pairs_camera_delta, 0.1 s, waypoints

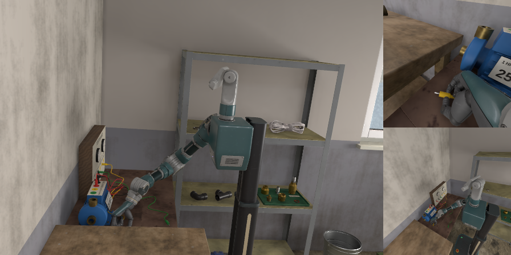R -313 473 1526, 13 97 -18, -92 5 -39, 1, tips 18 34 106, 19 56 108, 7 43 67, -10 40 60, -21 40 54. Base. Camera 851, 8 -97 -24

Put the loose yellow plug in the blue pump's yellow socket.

position x=+1 y=-1 z=+0 grip=-1 thumb thumb_x=+1 thumb_y=+10 thumb_z=-5 index index_x=+2 index_y=-9 index_z=-5 middle middle_x=+0 middle_y=+0 middle_z=-3 ring ring_x=+0 ring_y=+1 ring_z=-3 little little_x=+0 little_y=+0 little_z=-1 | base forward=+0 left=+0 turn_left=+0.0
